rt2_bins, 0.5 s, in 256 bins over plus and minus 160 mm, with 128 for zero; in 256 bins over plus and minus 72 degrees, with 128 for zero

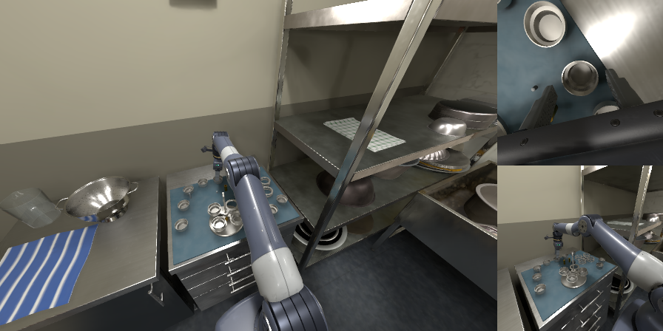R 737 14 68, 4 16 -99, 94 -34 -1, 69. Base. Camera 23 121 671, 73 -30 -61, -38 -93 0

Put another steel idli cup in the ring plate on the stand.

0 129 128 126 128 128 128 96 128 128 128
